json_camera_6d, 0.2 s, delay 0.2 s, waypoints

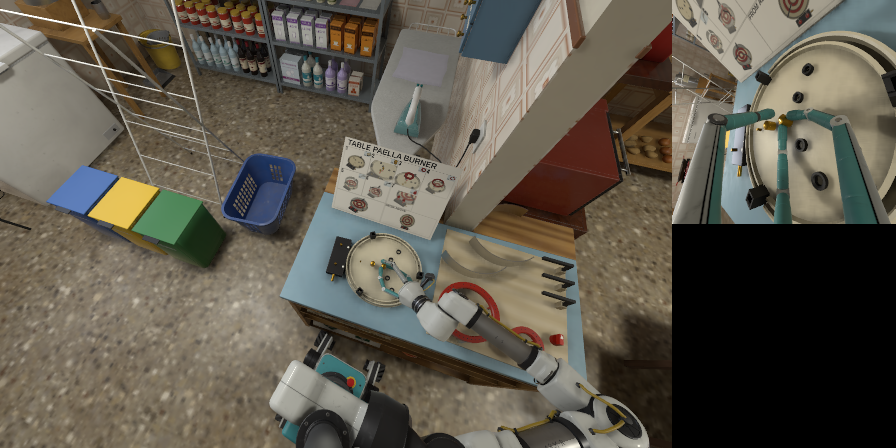R 178 157 992, -37 -40 84, 25 83 50, 19, tips 0 -23 200, 12 4 199, -12 4 199. Base. Camera 1798, -1 -47 -88
{"arm": {"position": [0.178, 0.157, 0.992], "rotation": [0.895, -0.393, 0.210, 0.246, 0.828, 0.504], "gripper": 0.019, "thumb": [0.000, -0.023, 0.200], "index": [0.012, 0.004, 0.199], "middle": [-0.012, 0.004, 0.199]}, "base": [0.000, 0.000, 0.000]}

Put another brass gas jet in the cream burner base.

{"arm": {"position": [0.179, 0.161, 0.993], "rotation": [0.895, -0.394, 0.210, 0.246, 0.828, 0.503], "gripper": 0.004, "thumb": [0.000, -0.023, 0.200], "index": [0.005, 0.004, 0.197], "middle": [-0.005, 0.003, 0.198]}, "base": [0.000, 0.000, 0.000]}
